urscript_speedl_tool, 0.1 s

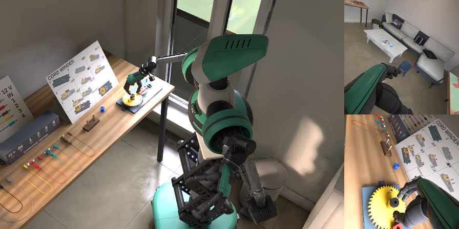R -107 1533 1647, -1 100 2, -98 -1 -21, 30, tips 15 24 124, 24 69 125, 6 69 125, -10 41 66, -22 39 59. L 159 1044 657, -84 53 -14, -26 -15 95, 96, tips 15 12 123, 21 -106 124, 4 -106 125, -13 -107 122, -28 -104 102. Base. Camera 1613, 6 72 69, 100 -8 0

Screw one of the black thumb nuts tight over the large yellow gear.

speedl(in_tool([0.000, 0.004, 0.006, 0.00, 0.00, -1.69]), a=5) # right
rq_move(176) # right
set_thumb([0.000, 0.000, 0.000]) # right
set_index([0.000, 0.000, 0.000]) # right
set_middle([0.000, 0.000, 0.000]) # right
set_ring([0.000, 0.000, 0.000]) # right
set_little([0.000, 0.000, 0.000]) # right
speedl(in_tool([0.000, 0.000, 0.000, 0.00, 0.00, 0.00]), a=5) # left
rq_move(0) # left
set_thumb([0.000, 0.000, 0.000]) # left
set_index([0.000, 0.000, 0.000]) # left
set_middle([0.000, 0.000, 0.000]) # left
set_ring([0.000, 0.000, 0.000]) # left
set_little([0.000, 0.000, 0.000]) # left
set_base([0.000, 0.000, 0.00])
